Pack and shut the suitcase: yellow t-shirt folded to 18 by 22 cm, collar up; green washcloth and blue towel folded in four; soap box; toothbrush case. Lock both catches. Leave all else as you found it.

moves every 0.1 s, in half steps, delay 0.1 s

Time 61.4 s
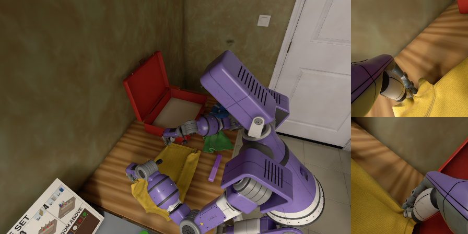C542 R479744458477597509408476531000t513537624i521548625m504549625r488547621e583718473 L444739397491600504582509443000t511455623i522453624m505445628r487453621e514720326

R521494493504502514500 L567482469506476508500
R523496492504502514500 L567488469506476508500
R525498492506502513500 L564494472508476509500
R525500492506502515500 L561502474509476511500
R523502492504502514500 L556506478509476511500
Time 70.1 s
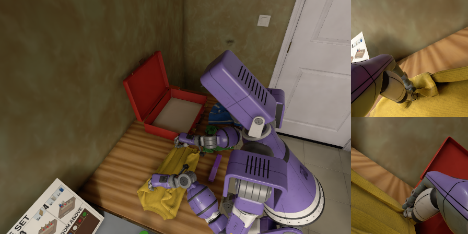C542 R493744453448583521424444532000t513537624i521548625m504550625r488547621e608722463 L464747390462591515591540490000t514462625i521451625m504450625r487453622e549732322

Lt503477492i499512495m500504498
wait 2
Lt502480492
Lm501505497
L500496500
L504486498500502500500
L507478497
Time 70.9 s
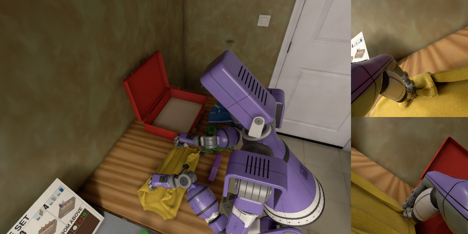C542 R493744453448583521423444532000t513537624i521548625m504550625r488547621e608722463 L464745390462591515591540490000t515459625i524450626m504449625r487453622e549732322

L511478495
L517480493
L526486489502498499500
L531490487
L537496484
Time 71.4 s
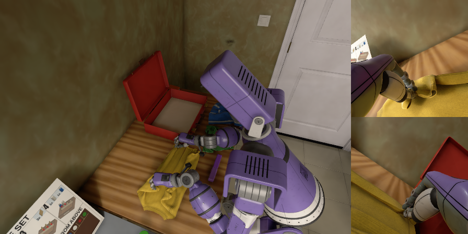C542 R493744453448583521424444532000t513537624i521548625m504550625r488547621e608722463 L470741388462591516591539491000t515459625i524450626m504449625r487453622e552731320

L535500485500498500500e526498480
L531504487
L526506489
L524508490
L518508492
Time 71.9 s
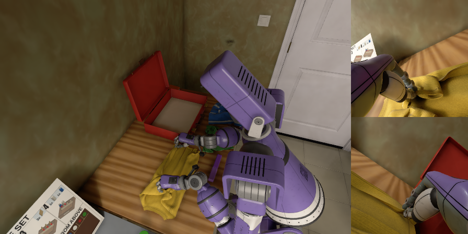C542 R493744453448583521424444532000t513537624i521548625m504550625r488547621e608722463 L477742385462591515591540491000t515459625i524450626m504449625r487453622e559731315

hold
hold
hold
hold
L508494499499500498500
L518490497498500496500
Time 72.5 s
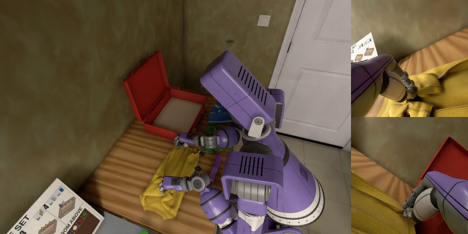C542 R493744453448583521424444532000t513537624i521548625m504550625r488547621e608722463 L478742384462591515592539491000t515459625i524450626m504449625r487453622e560730315

L522490495498500496500
L522496495498500496500
L523500492498500496500
L523504492
L515502494
